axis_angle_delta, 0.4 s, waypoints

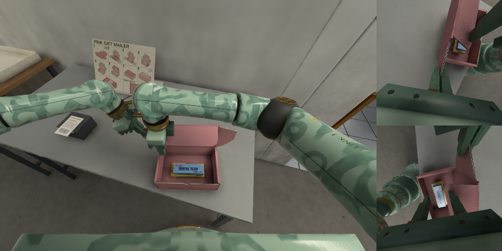R 383 86 997, 0 -1 -100, 100 -2 0, 45. L 459 172 965, -1 -42 -91, -100 2 0, 2. Base. Head 0 52. Camera 117 0 1447, 62 0 -79, 0 -100 0

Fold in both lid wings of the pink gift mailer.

right position: -2.8 -3.5 6.9; rotation: 0.97 0.25 0.04 1.0; gripper: 4.0
left position: 0.0 0.0 0.1; rotation: -0.06 0.94 0.34 0.3; gripper: 0.0
base: 0.0 0.0 0.0
